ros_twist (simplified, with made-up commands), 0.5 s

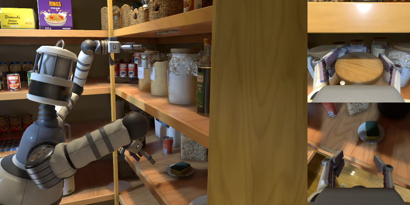R 447 67 892, 62 25 -74, 37 -93 0, 82. L 477 255 1389, 100 -1 0, -1 -100 0, 104. Camera 38 -1094 1386, 36 92 -19, 93 -36 -1

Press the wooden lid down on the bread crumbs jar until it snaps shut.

right_twist: {linear: {x: 0.000, y: 0.000, z: 0.000}, angular: {x: 0.00, y: 0.00, z: 0.00}}
right_gripper: {position: 0.082}
left_twist: {linear: {x: 0.158, y: -0.003, z: -0.001}, angular: {x: 0.00, y: 0.00, z: 0.00}}
left_gripper: {position: 0.095}
